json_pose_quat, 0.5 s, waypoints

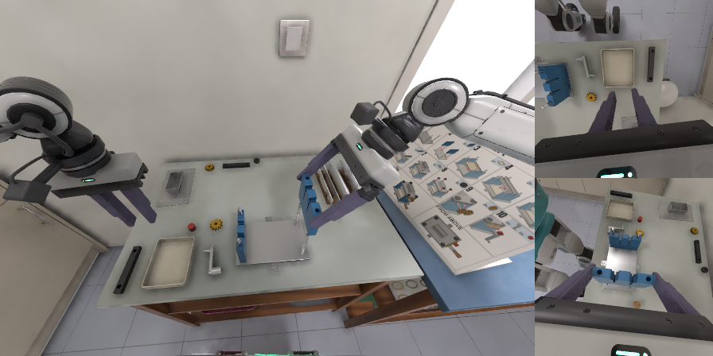R 403 -96 211, -4 56 -83, 100 7 1, 120. L 370 291 176, 0 0 -100, -20 98 0, 34. Base. Head 0 46. Camera 151 0 535, 70 0 -72, 0 -100 0
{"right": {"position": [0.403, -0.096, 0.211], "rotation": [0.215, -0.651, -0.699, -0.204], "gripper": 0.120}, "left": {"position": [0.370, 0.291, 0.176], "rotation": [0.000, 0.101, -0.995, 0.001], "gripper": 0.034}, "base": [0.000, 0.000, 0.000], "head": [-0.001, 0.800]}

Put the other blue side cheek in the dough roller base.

{"right": {"position": [0.401, -0.095, 0.203], "rotation": [0.222, -0.647, -0.701, -0.203], "gripper": 0.110}, "head": [-0.003, 0.800]}
